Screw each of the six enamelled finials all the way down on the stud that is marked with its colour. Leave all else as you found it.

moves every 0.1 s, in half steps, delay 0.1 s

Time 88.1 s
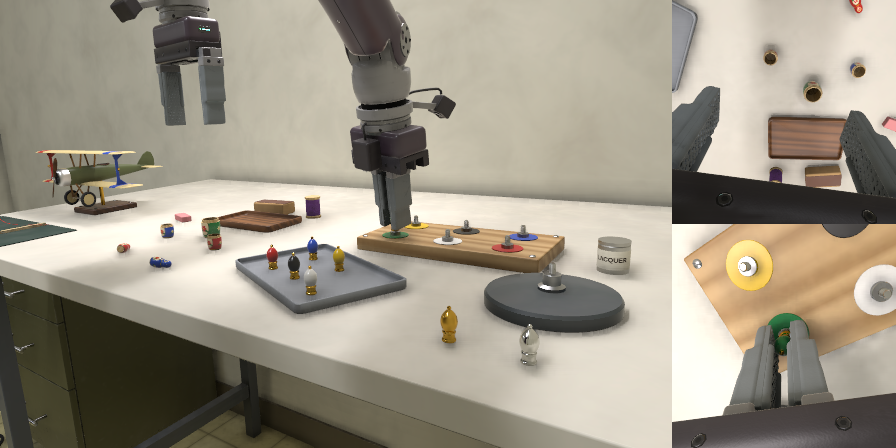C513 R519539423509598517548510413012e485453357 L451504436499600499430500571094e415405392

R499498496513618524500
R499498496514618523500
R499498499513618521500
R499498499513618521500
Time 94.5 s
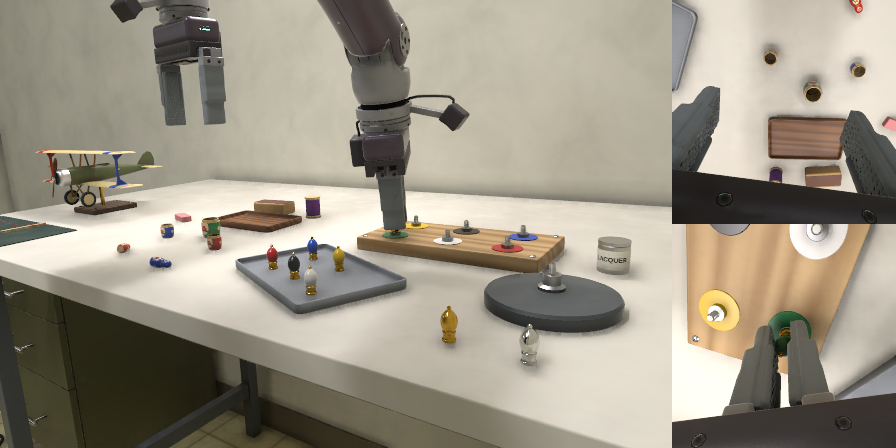C513 R519540423509598516468518407013e485454357 L451504436499600499430500571094e415405392

R499498499513612521500
R499498499513612518500
R500498497513612518500
R500498497511612520500
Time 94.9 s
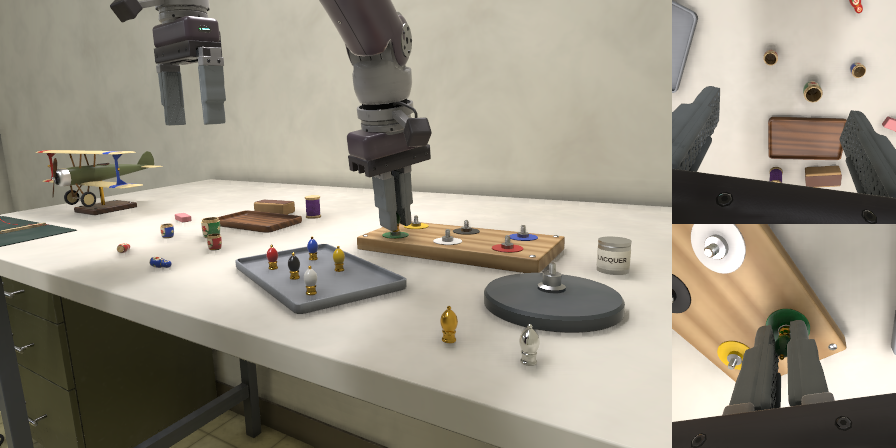C513 R519540423509598516408514465012e485453357 L451504436499600499430500571094e415405392

R500498497510612521500
R500498497510612521500
R500498497511612523500
R500498497511612523500
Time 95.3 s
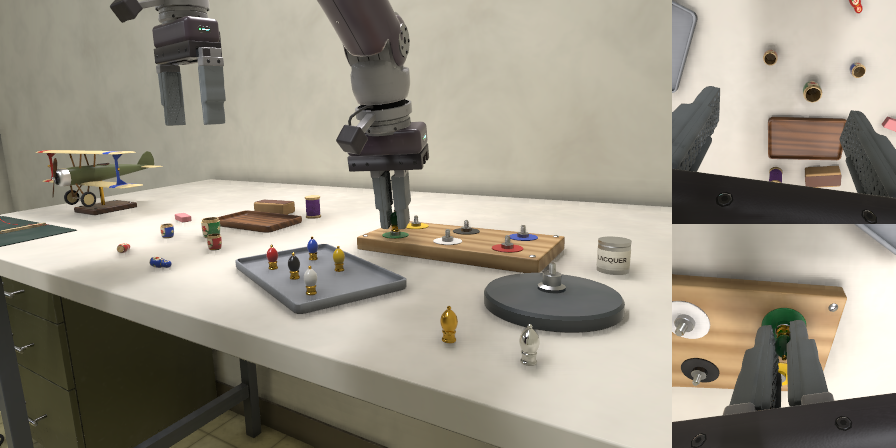C513 R518540423509598516411501546012e485453357 L451504436499600499430500571094e415405392

R500498497510612521500
R500498497511612520500
R500498497511612520500
R500498497513614521500
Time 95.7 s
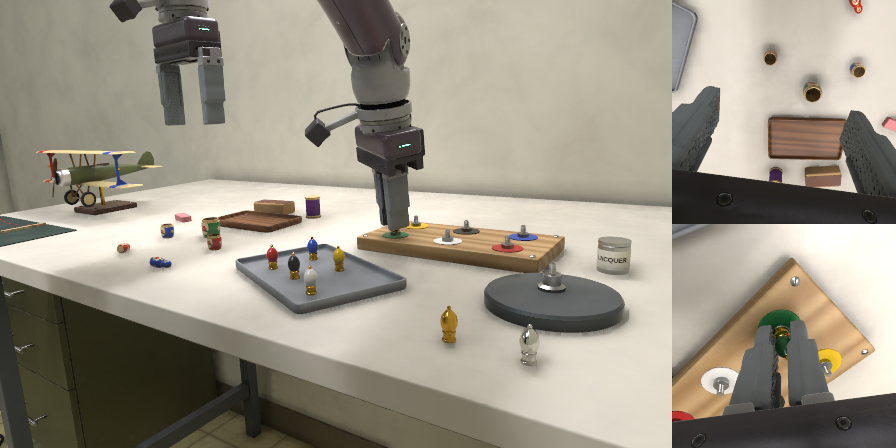C513 R518540423509598516475486596013e485454357 L451504436499600499430500571094e415405392

R503500497513614521500
R503500497511608520500
R501500496510588516500
R501500496507564510500
